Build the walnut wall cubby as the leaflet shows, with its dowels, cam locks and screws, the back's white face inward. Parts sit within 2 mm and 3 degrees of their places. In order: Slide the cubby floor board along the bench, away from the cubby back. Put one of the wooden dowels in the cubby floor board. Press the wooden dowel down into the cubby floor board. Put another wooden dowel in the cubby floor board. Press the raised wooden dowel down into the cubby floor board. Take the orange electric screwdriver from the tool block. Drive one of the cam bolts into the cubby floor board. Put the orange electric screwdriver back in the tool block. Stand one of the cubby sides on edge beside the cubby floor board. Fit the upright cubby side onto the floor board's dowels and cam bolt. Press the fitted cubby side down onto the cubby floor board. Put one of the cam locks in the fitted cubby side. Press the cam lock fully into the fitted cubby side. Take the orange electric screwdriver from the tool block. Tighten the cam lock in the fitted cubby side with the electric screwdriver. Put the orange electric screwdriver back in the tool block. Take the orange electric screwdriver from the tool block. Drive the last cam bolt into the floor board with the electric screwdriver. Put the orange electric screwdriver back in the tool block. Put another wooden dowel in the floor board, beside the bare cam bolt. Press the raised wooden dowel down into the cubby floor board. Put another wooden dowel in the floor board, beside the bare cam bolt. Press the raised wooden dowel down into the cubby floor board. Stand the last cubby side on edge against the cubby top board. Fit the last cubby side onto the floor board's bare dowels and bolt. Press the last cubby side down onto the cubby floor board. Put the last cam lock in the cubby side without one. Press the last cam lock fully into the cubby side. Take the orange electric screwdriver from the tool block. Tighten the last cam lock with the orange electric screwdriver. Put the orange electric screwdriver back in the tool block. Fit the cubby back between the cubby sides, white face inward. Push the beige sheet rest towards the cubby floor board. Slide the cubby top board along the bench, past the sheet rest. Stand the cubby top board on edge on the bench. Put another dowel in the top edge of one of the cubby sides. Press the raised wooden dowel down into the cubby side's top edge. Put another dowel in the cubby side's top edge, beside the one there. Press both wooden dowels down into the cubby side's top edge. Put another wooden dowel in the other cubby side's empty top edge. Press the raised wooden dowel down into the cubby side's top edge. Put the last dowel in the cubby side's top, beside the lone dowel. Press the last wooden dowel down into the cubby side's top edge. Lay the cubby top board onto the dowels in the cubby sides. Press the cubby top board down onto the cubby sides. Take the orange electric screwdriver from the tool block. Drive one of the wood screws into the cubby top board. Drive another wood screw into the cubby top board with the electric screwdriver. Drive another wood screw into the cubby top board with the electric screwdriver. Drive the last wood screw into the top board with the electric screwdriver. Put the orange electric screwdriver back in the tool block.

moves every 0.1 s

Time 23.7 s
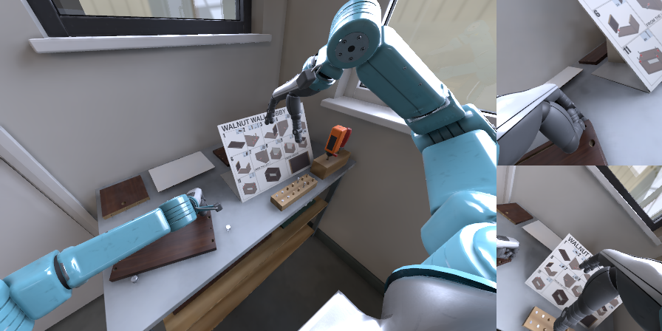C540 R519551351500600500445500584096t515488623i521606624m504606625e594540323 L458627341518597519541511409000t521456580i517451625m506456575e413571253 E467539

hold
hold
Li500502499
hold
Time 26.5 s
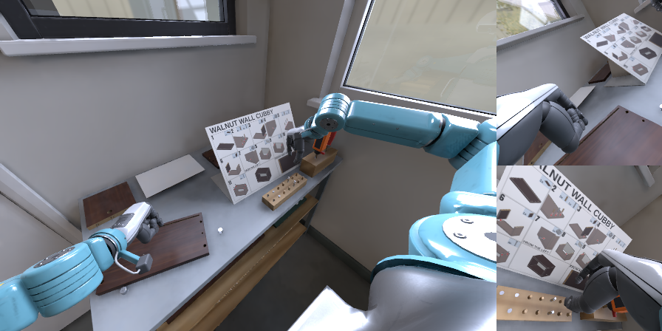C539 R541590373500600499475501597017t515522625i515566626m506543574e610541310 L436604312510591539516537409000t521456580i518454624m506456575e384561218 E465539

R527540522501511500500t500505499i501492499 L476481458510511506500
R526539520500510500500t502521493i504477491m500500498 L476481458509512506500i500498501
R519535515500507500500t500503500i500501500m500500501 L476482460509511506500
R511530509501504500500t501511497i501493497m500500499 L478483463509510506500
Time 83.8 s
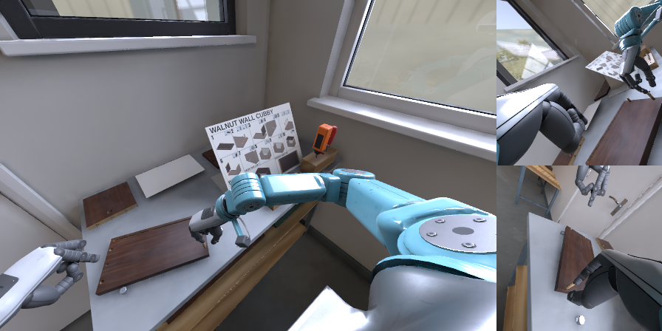C539 R471616308496600497400496508007t515531625i515563626m507543574e567580326 L420590285510582556486557419000t521456580i517452625m506457574e381555174 E465539

R501507499
R501509499
R501511500
R501513499500500499500
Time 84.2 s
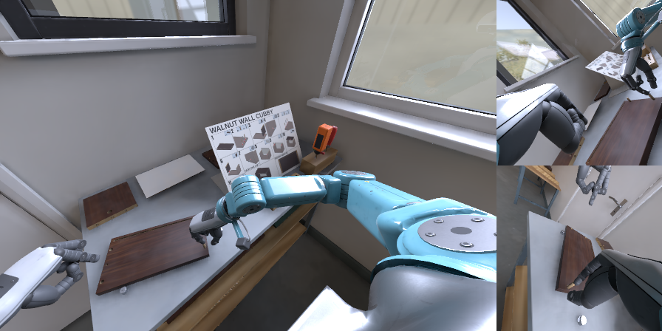C539 R471618308494600498400494508006t515531625i515561625m507543574e568581325 L420591285509582556486557419000t521456580i517452625m506457574e381555174 E465539

R502514499i500501500
R502515499
R503514499
Ri500503501
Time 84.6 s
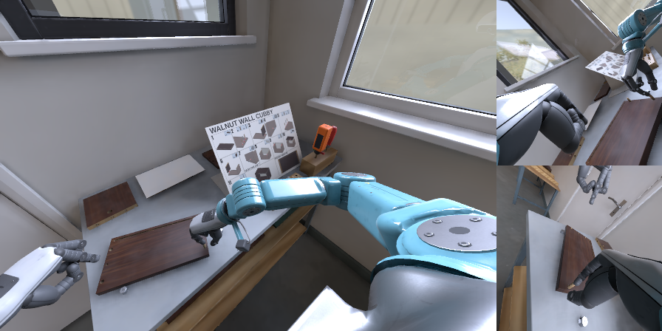C539 R470619309493600498401493508006t515531625i516560624m507544574e568582325 L420591285509582556486557419000t521456580i517452625m506457574e381555174 E465539

Ri499504502
Ri499504502
Ri499505502
hold
R503513499i499506502
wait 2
Ri499507502
hold
Ri499508502
hold
R503511499i499509502
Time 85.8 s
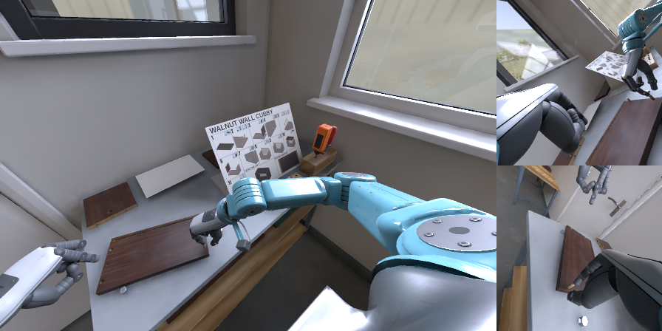C539 R470619309493600498401493508006t515531625i516561625m507544574e568581325 L420590285509582556486557419000t521456580i517452625m506457574e380555174 E465539

R503503499
R502493499
R500485500
R499480500i499500500
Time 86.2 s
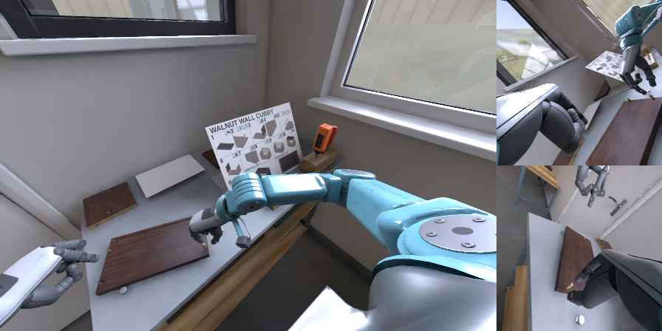C539 R471614308495600498400495508010t515531625i515569627m507544574e567580326 L420590285510582556486557419000t521456580i517452625m506457574e381554174 E465539

R500486500i500495499
Ri501494499
hold
hold
Rt500499500i500501500m500500501
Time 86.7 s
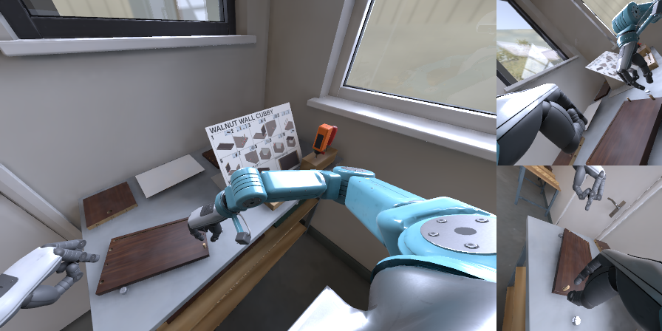C539 R471612308495600498400496508007t515531625i516563626m507544574e567579327 L420590285509582556486557419000t521456580i517452625m506457574e381554174 E465539

Rt500490502i500512502m499501510
Rt500475502i499528502m498514535
Rt501464499i502534499m497537547
Rt501467496i503529496m498557537
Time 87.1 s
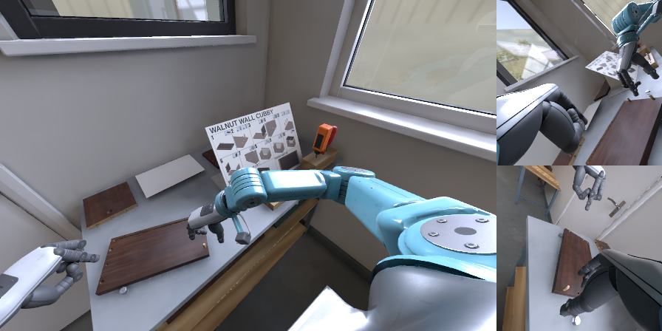C539 R471612308495600498400496508063t515502626i516594627m504566618e567579327 L420590285510582556486557419000t521456580i517452625m506457574e381554174 E465539

Rm500542516
Ri504509498m501526502
Rm501512499
hold
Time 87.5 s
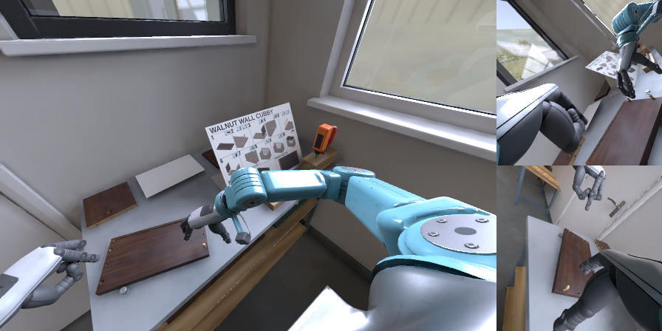C539 R471612308495600498400496508096t515488623i521604625m504604625e567579327 L420590285510582556486557419000t521456580i517452625m506457574e381555174 E465539

hold
R507497506500501500500t500506501i500499500m500498500
R516493514500503500500t500513501i500493500m500492500
R525488522500505500500t500517501i500489500m500487500
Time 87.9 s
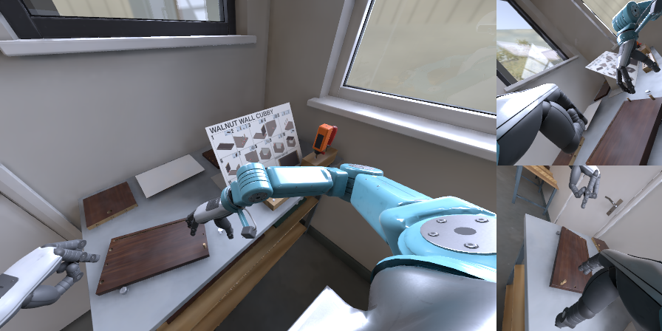C539 R476610312495600498401495511087t516497624i521598626m505600625e570577327 L420590285510582556486557419000t521456580i517452625m506457574e381555174 E465539

R532486529500507500500t500514500i500491499m500487500e537473499
R537484533500508499500t500506500i500490499m500488500
R539482534500509499500t499504500i500495500m500495500
R539482534500508499500i501499500m499500500
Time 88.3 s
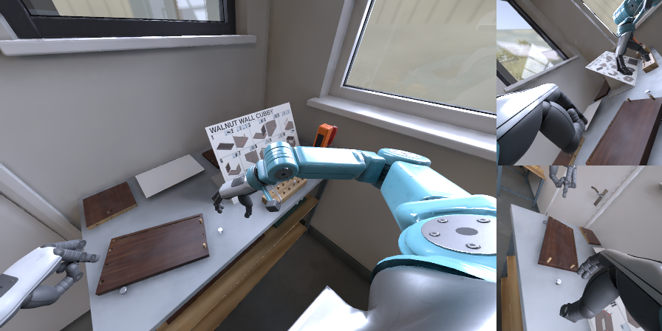C539 R491603326496600499403496523065t515507624i521587625m505588625e587565325 L420590285510582556486557419000t521456580i517452625m506457574e381554174 E465539

R538483535500508499500t500509500i500496500m500499500
R538483535500509499500t500501500i500498500m500498500
R538483535500509499500m500497500
R539482534500508499500
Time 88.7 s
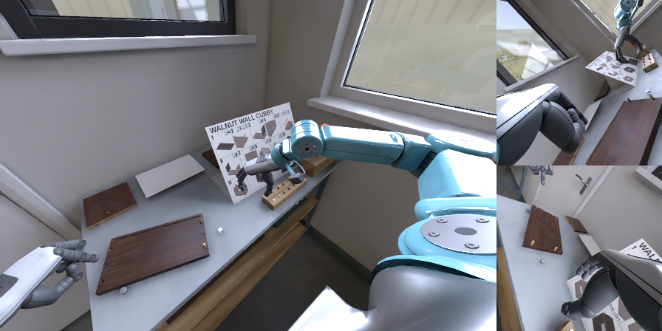C539 R507595341497600499406497534061t515510624i521585625m504586625e601552318 L420590285510582556486557419000t521456580i517452625m506457574e381554174 E465539

R539482535500508499500
R538482535500509500500
R538483535500509500500
R539483535500508499500
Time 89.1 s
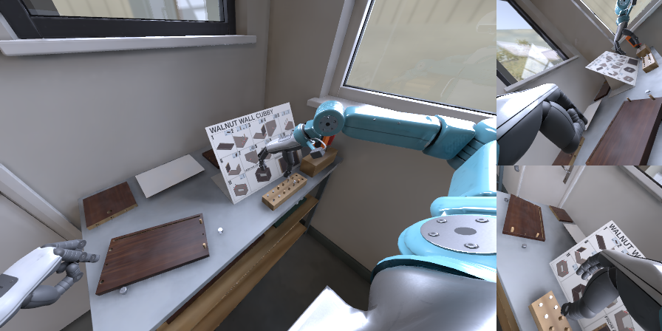C539 R523588355497600499411497546062t515509624i521585625m504586625e609541311 L420590285510582556486557419000t521456580i517452625m506457574e381554174 E465539

R539483535500508499500
R539483534500508499500
R538482534500509499500
R538482535500509499500
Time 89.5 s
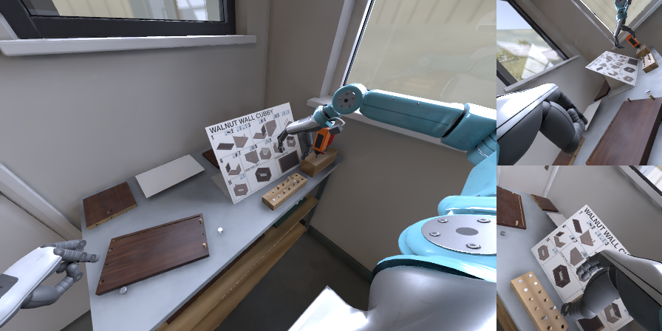C539 R539580370498600499417498556062t515509624i521585625m504586625e611536307 L420590285510582556486557419000t521456580i517452625m506457574e381554174 E465539

R538483535500509499500
R539483535501508499500
R539482534501508499500
R538482534500508499500
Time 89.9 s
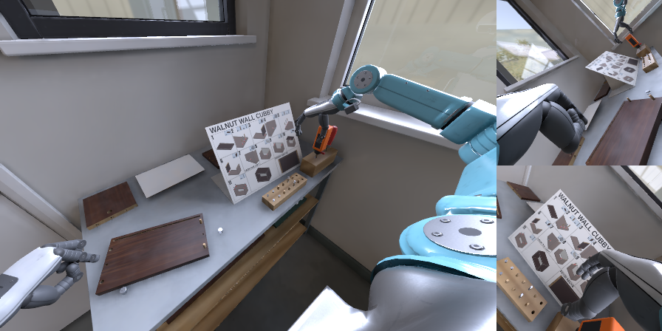C539 R554574383498600500424499564062t515509624i521585625m504586625e610538309 L420590285510582556486557419000t521456580i517452625m506457574e381554174 E465539

R538483535500509499500
R538483535501509498500
R537484533501508498500e479511522
R529490527500507499500
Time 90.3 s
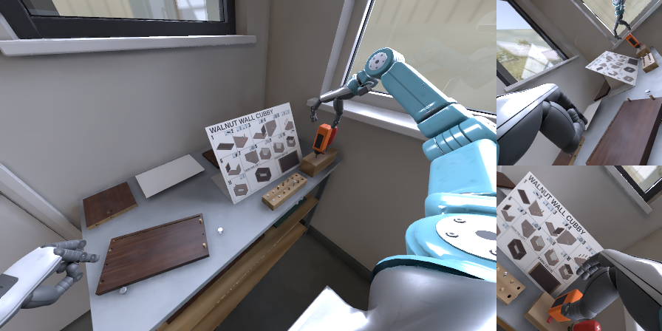C539 R572566399499600500433499574062t515509624i521585625m504586625e603544317 L420590285509582556486557419000t521456580i517452625m506457574e381555174 E465539

R520497519500505499500
R511504510
R504506504
hold
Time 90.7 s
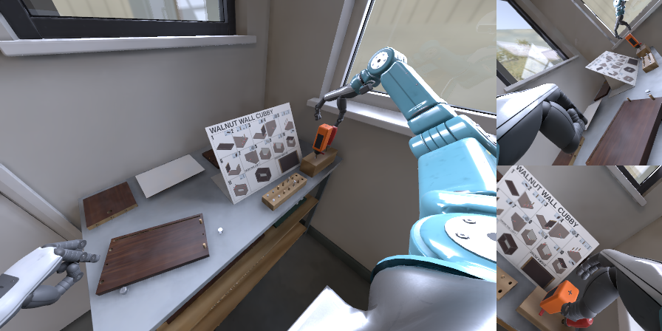C539 R575568403499600500435500576062t515509624i521585625m504586625e599545321 L420591285510582556486557419000t521456580i517452625m506457574e381555174 E465539

hold
hold
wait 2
R501510500
R502520500501501500500
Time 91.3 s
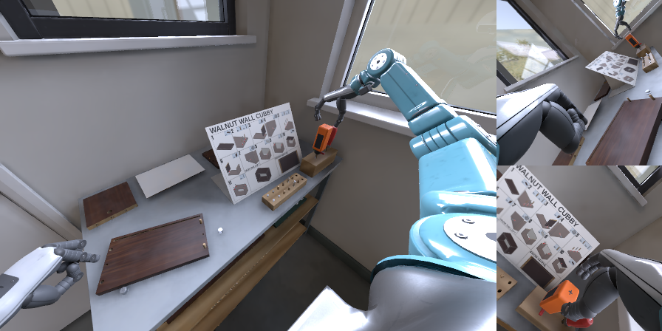C539 R576569403500600500435500576062t515509624i521585625m504586625e600545320 L420591285510582556486557419000t521456580i517452625m506457574e381555174 E465539

R502526500
R501528500
R500531500
R500530500
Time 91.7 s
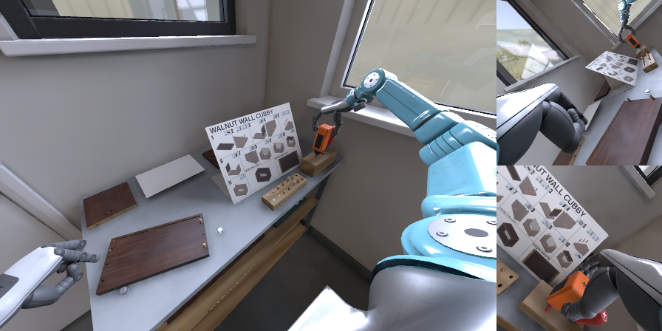C539 R576581403500600501436499577062t515509624i521585625m504586625e604546317 L420591285510582556486557419000t521456580i517452625m506457574e381555174 E465539

R500527500
R500522500
R500513500
hold
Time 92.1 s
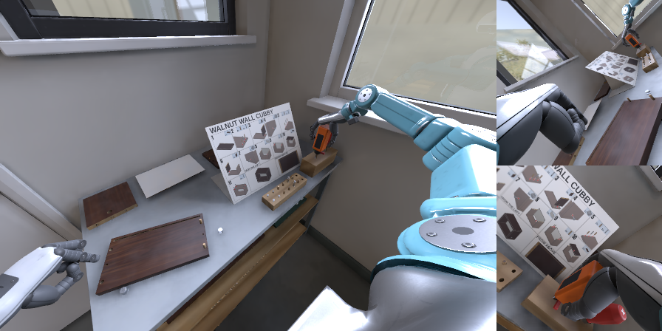C539 R576590403500600501436499577062t515509624i521585625m504586625e604546316 L420591285510582556486557419000t521456580i517452625m506457574e381555174 E465539

hold
hold
Rt500505500i500494500m500495500
hold
Rt500505500i500495500m500495500
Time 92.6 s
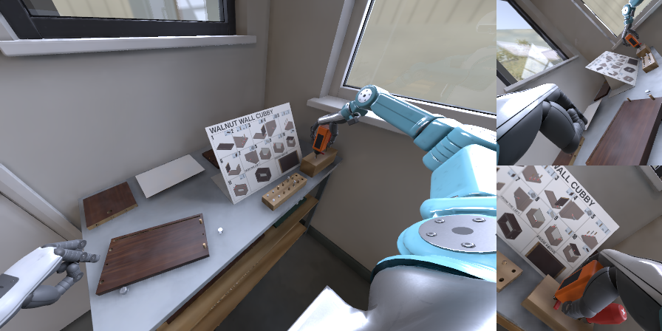C539 R576590403500600501436499577053t515513624i521580625m504581625e604546316 L420591285510582556486557419000t521456580i517452625m506457574e381555174 E465539

Rt500504500i500495500m500495500
Rt500504500i500495500m500495500
Rt500504500i500495500m500495500
Rt500504500i500495500m500495500
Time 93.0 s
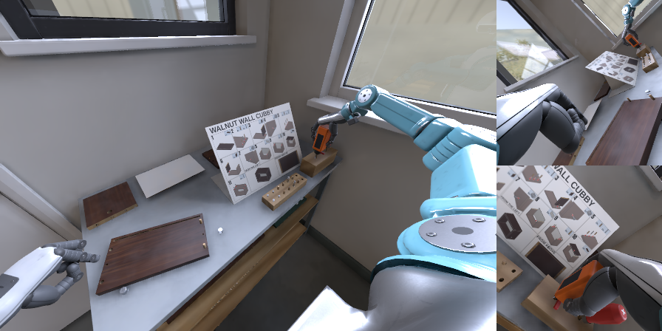C539 R576590403500600501436499577043t515517624i521575625m504575625e604546316 L420591285510582556486557419000t521456580i517452625m506457574e381555174 E465539

Rt500504500i500496500m500495500
Rt500504500i501500500m500495500
Rt501507499i500495499m500498499
Rt502527493i499482495m500492497
Rt505543483i499471490m500485495
Rt506548478i499468488m500483494
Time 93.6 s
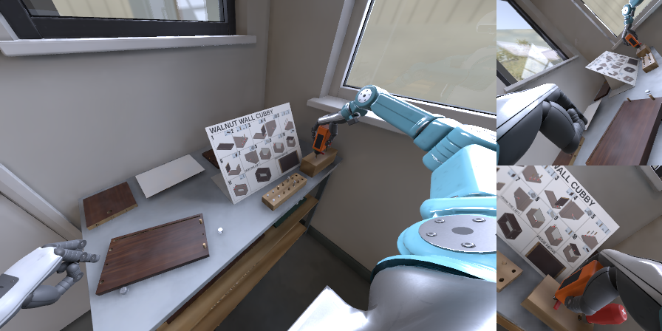C539 R576590403500600501436499577036t515522624i521572625m504572625e604546316 L420591285510582556486557419000t521456580i517452625m506457574e381555174 E465539

Rt506548478i499466487m501481494
hold
hold
Rt505549477
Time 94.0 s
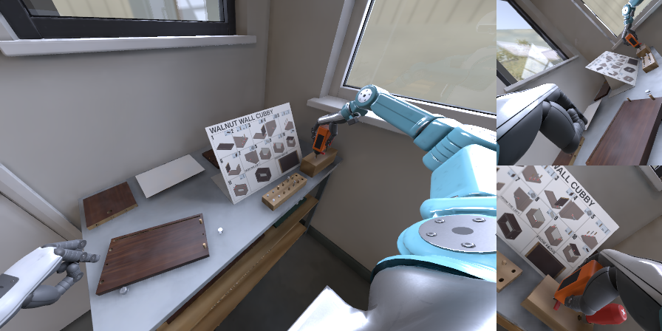C539 R576590403500600501436499577035t515521624i524570625m506572625e604546316 L420591285510582556486557419000t521456580i517452625m506457574e381555174 E465539

Rt498514500i497488501m499485500
Rt498516500
hold
Rt500519498m499487498
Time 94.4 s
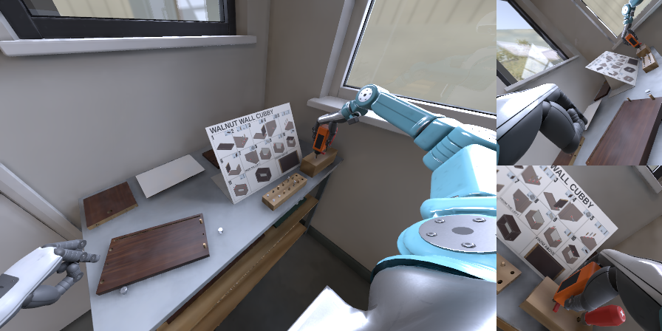C539 R576589403499600502436498577037t513519627i522570628m504571629e605546316 L420591285510582556486557419000t521456580i517452625m506457574e381555174 E465539

Rt501518498m499486498
Rt500517499i499489499
Rm500486498
hold
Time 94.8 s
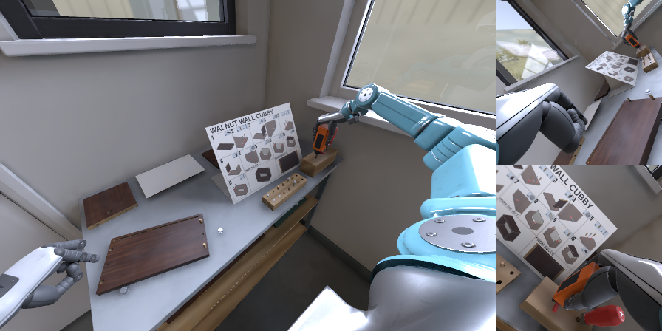C539 R576589403499600502436497577037t513519627i521570629m503571631e605546316 L420591285510582556486557419000t521456580i517452625m506457574e381555174 E465539

hold
hold
R501497499
R501488499
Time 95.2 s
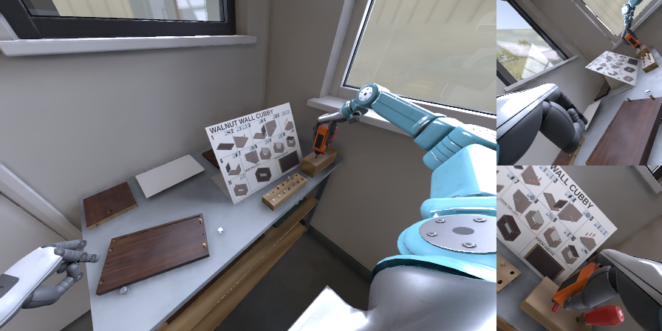C540 R576588403499600502436498577037t514518628i521570629m503570631e605546315 L420591285510582556486557419000t521456580i517452625m506457574e381555174 E465539

R500478500
R500470499
R500467499
R500469499
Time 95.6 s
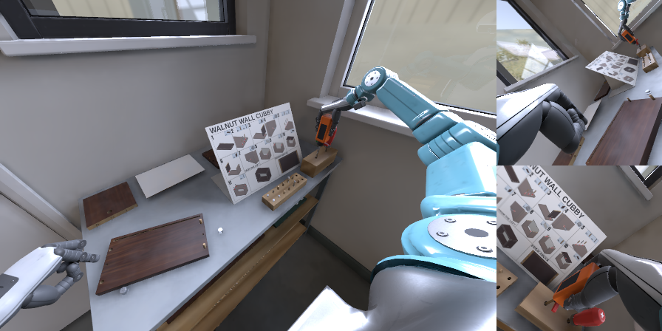C540 R576576403499600502436498577037t514518628i521570629m503570631e603546317 L420591285509582556486557419000t521456580i517452625m506457574e381555174 E465539

R500475499
R502481498
R501489499
hold
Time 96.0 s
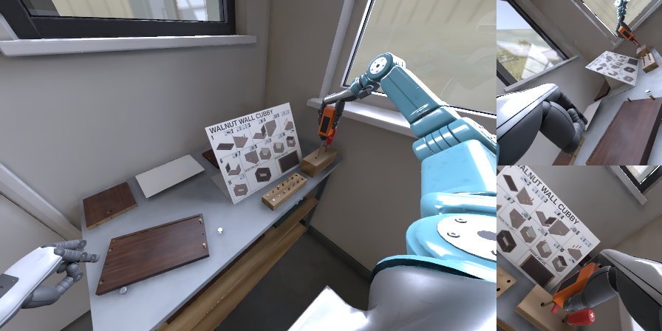C540 R576570403500600501436499577037t514518628i521569629m503569631e601545319 L420591285509582556486557419000t521456580i517452625m506457574e381555174 E465539

hold
R500499499
hold
hold
hold
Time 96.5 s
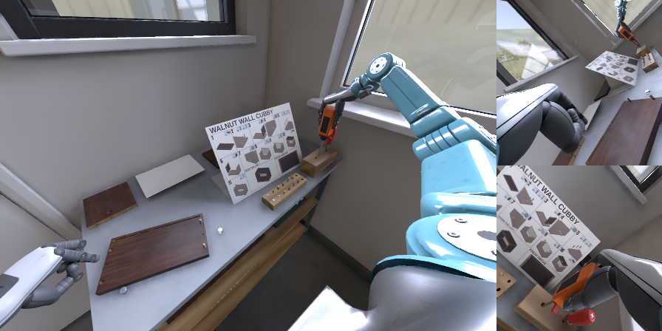C540 R576570403500600501436499577037t514518628i521569629m503569631e601545319 L420591285510582556486557419000t521456580i517452625m506457574e381555174 E465539

R493494495500498500500
R486488489500495501500
R476484480501492501500
R468483474501489501500
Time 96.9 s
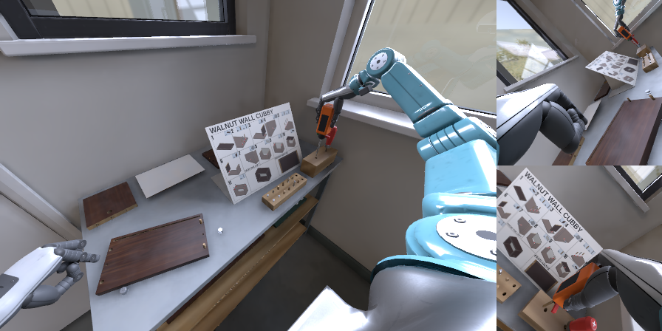C540 R571566399499600501431498572037t514518628i521569629m503569631e603544317 L420591285510582556486557419000t521456580i517452625m506457574e381555174 E465539

R463486470500487500500
R460491468500486501500
R458497467501486501500
R459502466501486501500
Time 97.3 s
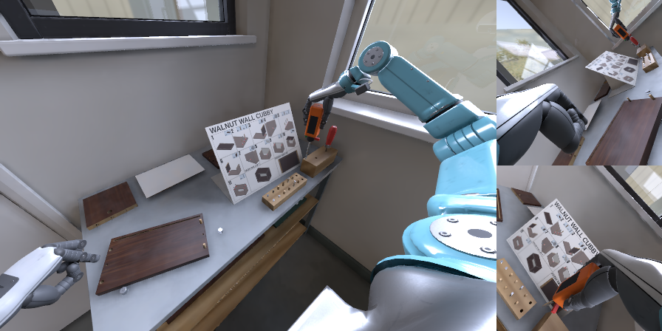C540 R554563385498600503418497558037t513518628i521569629m503569631e606542314 L420591285510582556486557419000t521456580i517452625m506457574e381555174 E465539

R461508469500487502500
R466513473500489502500
R477518482500492501500
R488520490
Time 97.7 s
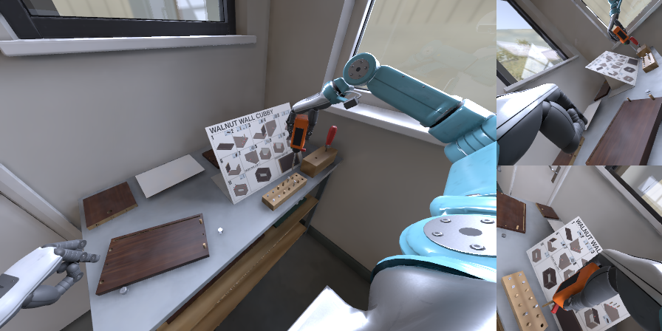C540 R541568374497600503410496544037t514518628i521569629m503569631e608540312 L420591285510582556486557419000t521456580i517452625m506457574e381555174 E465539

R496516496500498501500
R499509499
R500503500
hold
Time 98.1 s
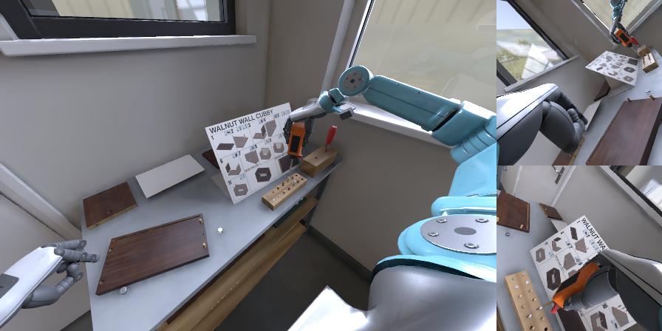C540 R539573373496600503410495543037t514518628i521569629m503569631e609539310 L420591285510582556486557419000t521456580i517452625m506457574e381555174 E465539

hold
R500499500
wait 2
R500502500
R500505500500500499500
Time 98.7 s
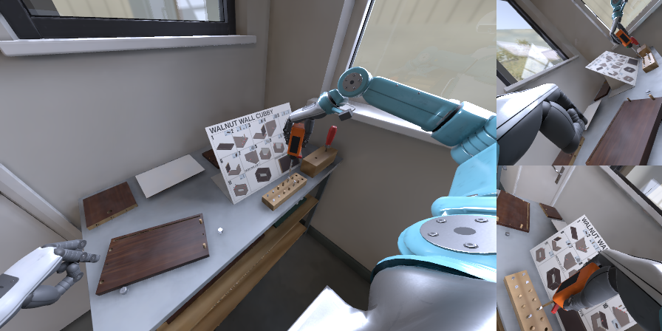C540 R540574374496600503410495543037t514518628i521569629m503569631e609539310 L420591285510582556486557419000t521456580i517452625m506457574e381555174 E465539

R500505500
R499503500
R500501500
R500502499
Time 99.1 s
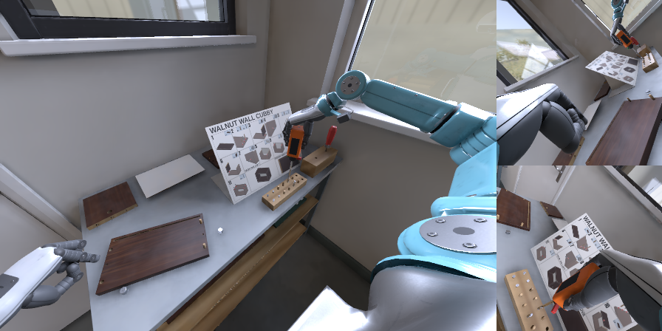C540 R539575374497600503410496543037t514518628i521569629m503569631e609539310 L420591285510582556486557419000t521456580i517452625m506457574e381555174 E465539

R500502500
R500502500
hold
hold
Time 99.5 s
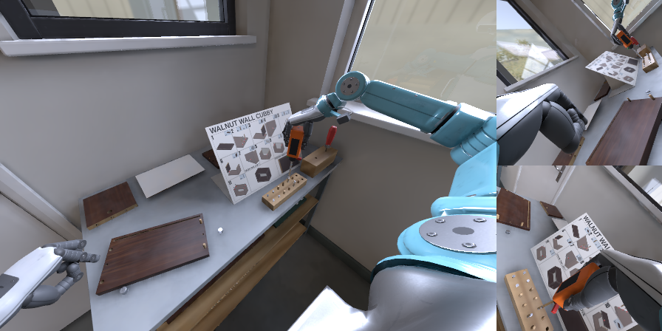C539 R539576374497600503410496543037t513518628i521569629m503569631e609539310 L420591285510582556486557419000t521456580i517452625m506457574e381555174 E465539

hold
hold
R500500500
R500498500
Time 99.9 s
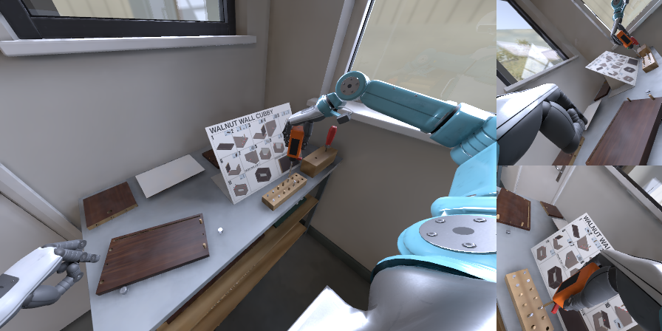C539 R539576374497600503410496543037t513518628i521569629m503569631e609539310 L420591285510582556486557419000t521456580i517452625m506457574e381555174 E465539

R500497500
R500494500
R500489500
R500484500
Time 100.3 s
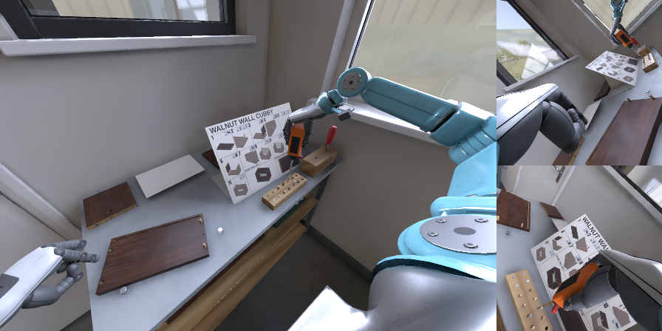C540 R540574374497600503410496543037t513518628i521569629m503569631e609539311 L420591285510582556486557419000t521456580i517452625m506457574e381555174 E465539

R500481500
R500481499
R500487499
hold
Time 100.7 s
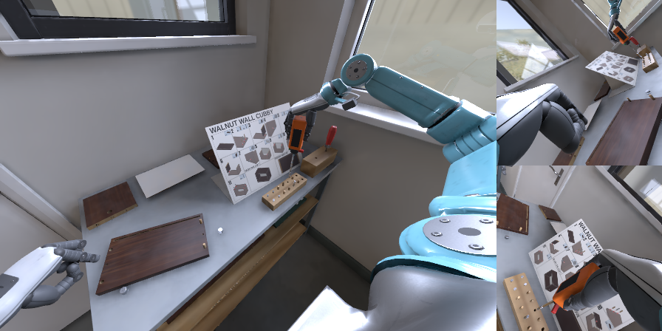C539 R539567373497600503410496543037t513518628i521569629m503569631e608540312 L420591285509582556486557419000t521456580i517452625m506457574e381555174 E465539

hold
hold
hold
R497491498
